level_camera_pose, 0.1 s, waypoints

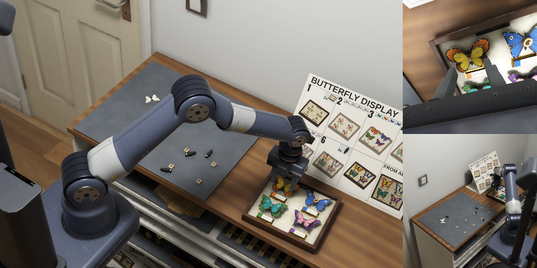R 289 1383 1134, -1 100 1, 86 2 -51, 51. Base. Camera 1443, 2 72 69, 100 -3 0
R572846534499600501586502449051 B500500500

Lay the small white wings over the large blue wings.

R570843536499600500586501449051
